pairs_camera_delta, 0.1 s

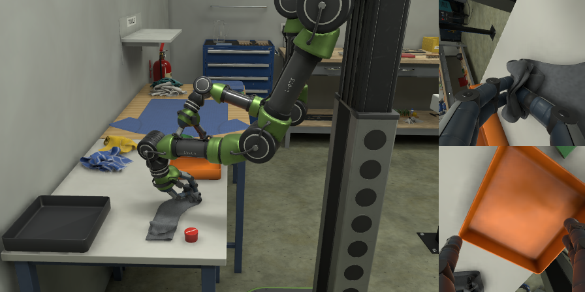R -117 2 1568, 0 93 37, 80 -22 56, 126, tips 0 -75 145, 12 74 147, -12 74 146. L -96 149 1373, 63 40 66, -50 87 -5, 0, tips 0 11 146, 12 -6 148, -12 -7 147. Base. Camera 686, 1 -93 -37

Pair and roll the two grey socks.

R: position x=+0 y=+0 z=+0 thumb thumb_x=+0 thumb_y=+0 thumb_z=+0 index index_x=+0 index_y=+0 index_z=+0 middle middle_x=+0 middle_y=+0 middle_z=+0 | L: position x=-4 y=+3 z=-2 rotation rx=+2.9 ry=+1.5 rz=-3.8 grip=-1 thumb thumb_x=+0 thumb_y=-12 thumb_z=-5 index index_x=+0 index_y=+12 index_z=-5 middle middle_x=+0 middle_y=+10 middle_z=-4 | base forward=+0 left=+0 turn_left=+0.0
